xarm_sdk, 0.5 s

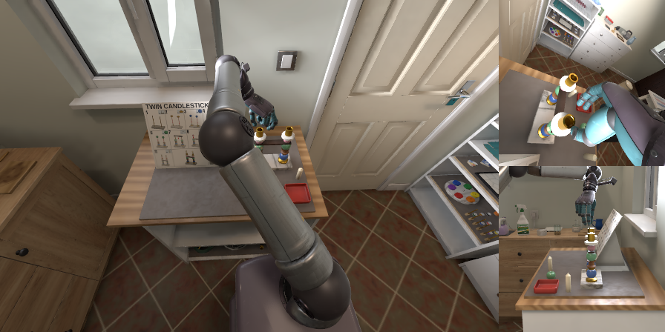R 601 58 266, 1 -1 -100, -34 -94 1, 41, tips 15 19 124, 24 75 126, 6 75 125, -10 40 66, -22 39 60. Base. Head -4 52. Camera 19 150 753, 62 -5 -78, -7 -100 0
arm.set_servo_cartesian([601.5, 58.2, 266.2, 179.4, -0.5, -19.7])
arm.set_gripper_position(363)
arm.move_thumb(14.6, 18.8, 124.1)
arm.move_index(24.0, 74.7, 125.5)
arm.move_middle(6.3, 74.8, 125.0)
arm.move_ring(-9.8, 40.2, 66.0)
arm.move_little(-21.5, 39.5, 59.6)
base.move(0.0, 0.0, 0.0)
head.move(-4.1, 51.6)

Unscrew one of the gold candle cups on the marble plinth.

arm.set_servo_cartesian([610.5, 64.2, 254.7, 179.8, -0.1, -31.2])
arm.move_thumb(14.7, 18.6, 124.1)
arm.move_index(23.3, 74.7, 124.8)
arm.move_middle(6.3, 74.9, 125.0)
arm.move_ring(-9.8, 40.1, 66.1)
arm.move_little(-20.9, 39.6, 59.0)
base.move(-0.2, 0.1, 0.0)
